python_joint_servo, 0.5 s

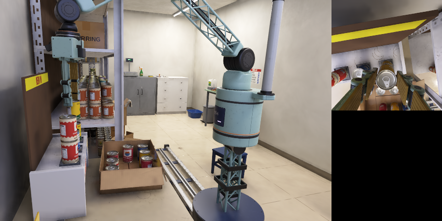R joints -14 53 69 0 58 31, 972 230 1082, 1 0 -100, -29 -96 0, 51. Torso joints 250. Base. Camera 869 1215 1244, -29 -93 -21, -96 29 4
arm.servo_j([-0.240, 0.925, 1.207, 0.000, 1.004, 0.534])
arm.gripper.move(0.051)
torso.move(0.250)
base.move(0.000, 0.000, 0.000)

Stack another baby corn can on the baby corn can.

arm.servo_j([-0.239, 0.940, 1.211, 0.001, 0.989, 0.535])
arm.gripper.move(0.043)
